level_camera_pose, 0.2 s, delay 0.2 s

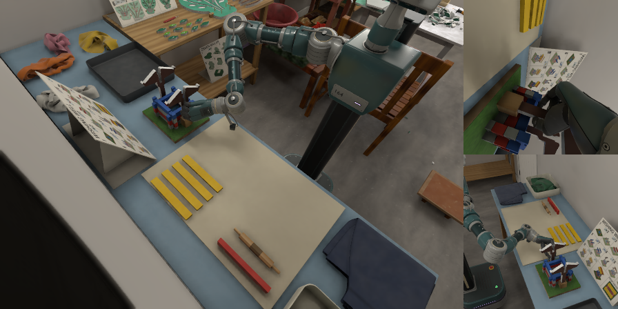R -147 725 718, -68 40 61, -68 -4 -73, 10, tips 15 28 124, 16 62 126, 7 44 72, -10 41 63, -21 40 57. Base. Camera 835, 5 82 57, 100 -6 0
R463681430432540561432496427010t500500500i500500500m500500500r500500500l500500500 B500500500

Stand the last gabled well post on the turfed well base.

R463681430432540561432496427016t500496500i500503500
